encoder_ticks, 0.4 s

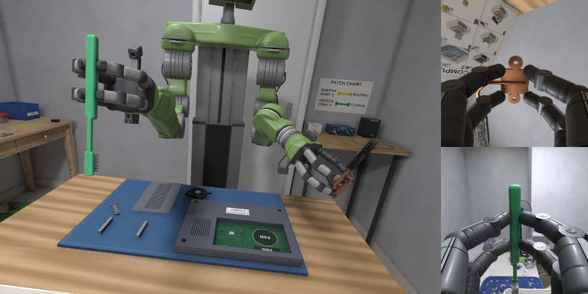R joints -1 2 58 60 155 20 -78, 778 -214 406, 97 -9 23, -10 -100 1, 6, tips 18 -10 146, 18 12 146, -18 11 146, -18 -11 145. L joints -12 -17 65 70 116 74 119, 667 225 220, 82 44 -36, -52 84 -15, 19, tips 18 17 146, 18 -18 146, -18 -19 146, -18 19 146. Torso joints 683. Base. Camera 1090 -68 426, -95 7 -31, 5 100 7
2040,2071,2709,2730,3812,2280,1159,6,18,-10,146,18,12,146,-18,11,146,-18,-11,145,1907,1855,2789,2840,3372,2889,3405,19,18,17,146,18,-18,146,-18,-19,146,-18,19,146,683,0,0,2048

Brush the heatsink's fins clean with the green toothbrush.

2042,1960,2997,2429,3939,2043,1167,0,18,16,131,18,-26,122,-18,-25,123,-18,24,123,1926,1886,2734,2853,3405,2750,3396,5,18,-13,129,18,25,119,-18,24,119,-18,-24,119,689,0,0,2048
